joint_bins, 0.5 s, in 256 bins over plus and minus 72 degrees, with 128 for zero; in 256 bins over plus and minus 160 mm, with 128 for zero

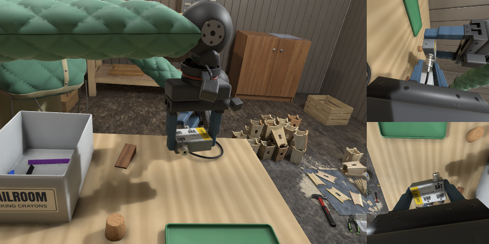R joints 95 24 -88 79 -88 94 82, 912 -41 107, 3 -2 -100, -45 -89 0, 75. L joints 49 30 -40 103 86 -45 -130, 859 -9 105, 36 -91 -21, -15 -28 95, 26. Torso joints 521. Camera 1194 -401 372, -58 68 -44, 72 69 10

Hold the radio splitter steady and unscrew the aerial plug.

128 128 128 128 128 128 128 144 162 132 93 137 71 85 120 59 128
